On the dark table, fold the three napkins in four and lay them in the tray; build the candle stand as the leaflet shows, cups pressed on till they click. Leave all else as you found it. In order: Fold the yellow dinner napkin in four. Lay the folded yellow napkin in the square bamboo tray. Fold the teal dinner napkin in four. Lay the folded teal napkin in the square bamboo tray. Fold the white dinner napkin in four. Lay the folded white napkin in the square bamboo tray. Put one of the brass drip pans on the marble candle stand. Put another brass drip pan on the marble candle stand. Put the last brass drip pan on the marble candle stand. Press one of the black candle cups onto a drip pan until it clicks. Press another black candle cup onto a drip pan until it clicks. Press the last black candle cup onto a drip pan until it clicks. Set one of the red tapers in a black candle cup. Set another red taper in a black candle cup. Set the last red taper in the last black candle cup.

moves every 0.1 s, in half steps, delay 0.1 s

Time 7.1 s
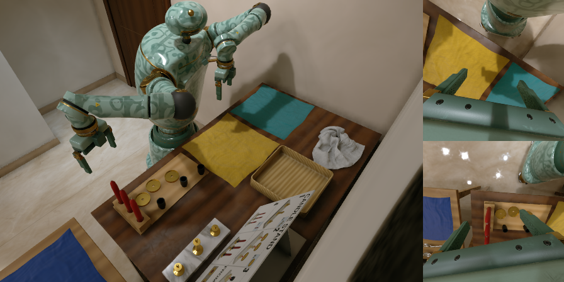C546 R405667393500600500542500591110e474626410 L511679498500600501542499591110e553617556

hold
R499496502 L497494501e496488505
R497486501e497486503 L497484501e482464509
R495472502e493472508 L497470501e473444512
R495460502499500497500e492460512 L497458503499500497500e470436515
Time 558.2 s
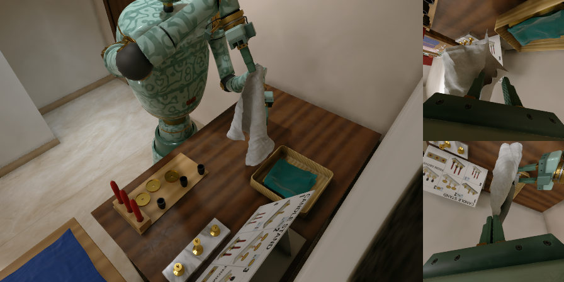C546 R528605419541584463521531593002e450585402 L541669430498541409600500497039e519690533

hold
hold
hold
hold
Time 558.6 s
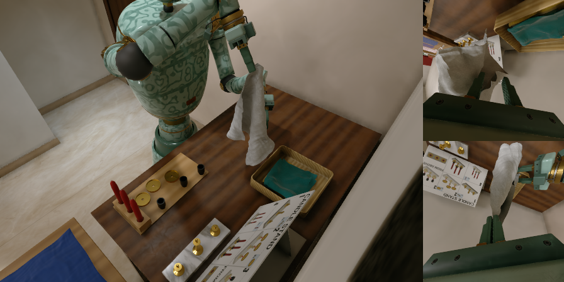C546 R528605420541584463521531593002e450585402 L541670429498541409600500498039e518690532

hold
hold
hold
hold
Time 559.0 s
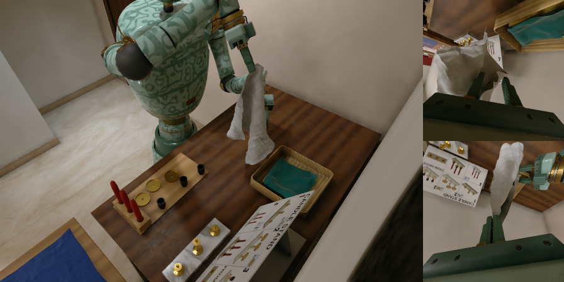C546 R528605420541584463521531593002e450585402 L541670429498541409600500498039e518690532

hold
L500500500500500500489
hold
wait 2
L499498501500500500490
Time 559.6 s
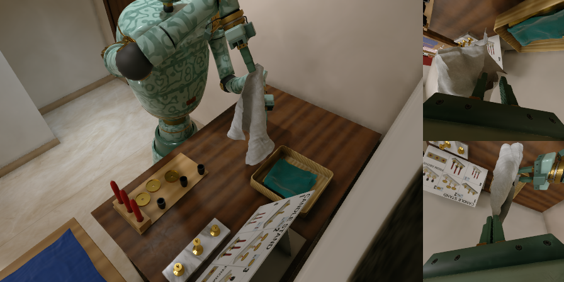C546 R528605420541584463521531593002e450585402 L541670428498541409600500498028e518690532

hold
L500498500500500500491
hold
hold
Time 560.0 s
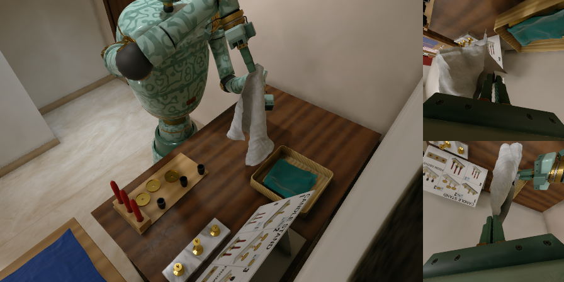C546 R528605420541584463521531593002e450585402 L541670428498541409600500498007e519690532

L499500501
L499500501500500500495
hold
hold
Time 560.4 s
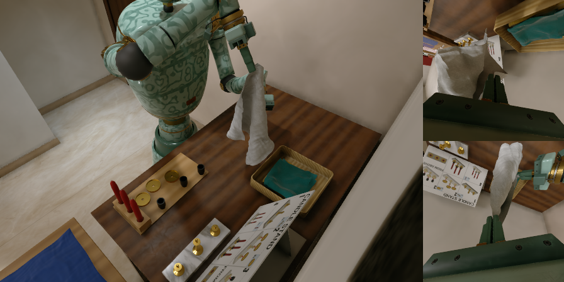C546 R528605420541584463521531593002e450585402 L541670428498541409600500498002e518690532

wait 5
R497502500499498501500 L504494507503502500500
R494504497497494503500 L512488516507504499500
R490506495497490506500 L521480529511510498500
R488508492495484510500 L531472540516514496500e564476504
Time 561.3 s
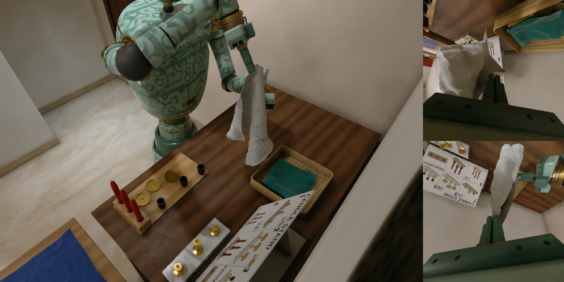C546 R528605419541584463519532593002e450586401 L542669430497543410600500496002e521689532

R486512491495480513500 L535470547519516497500
R486514491495480513500 L535468547520516498500
R486514494495480513500 L532468544520518498500
R489514494494480511500 L528470542520518498500
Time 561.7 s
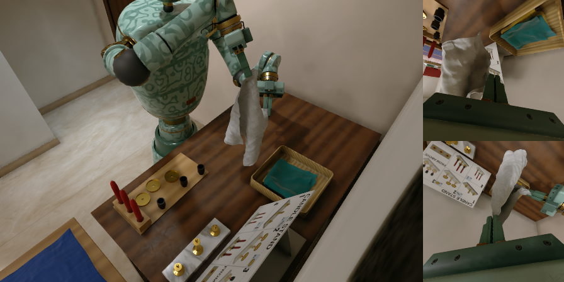C546 R525608417538586466504536593002e448589399 L549663439488555417599499485002e537683534

R489514494495482510500 L524472538520516495500
R489514497497482511500 L521472535520514492500e562448506
R490516498498484510500 L520472531517512489500
R492518497500484508500 L518472529518512487500
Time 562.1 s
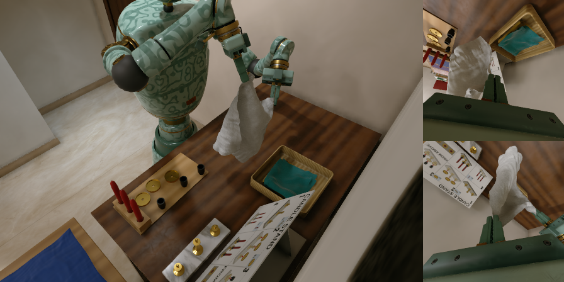C546 R523611416536588468487539591002e447591397 L554657448481567428596498473002e552672537

R492518497500484508500 L517474528518512484500
R490518498498486507500 L516474526518510484500
R490518498498486507500 L514476525516510482500
R492518500500486508500 L513476526516510482500
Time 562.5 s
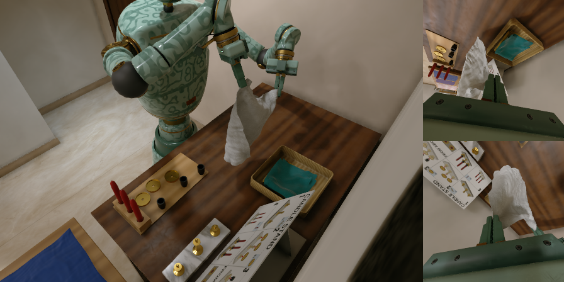C546 R521616415534590471474538589002e446595396 L558652453484578439593492465002e563660539

R492520500501486507500e503524494 L512476525518510484500
R492520500501484507500 L512476525518510484500
R493522498500484508500 L509476522518510484500
R493522501500486508500 L509476522516510482500
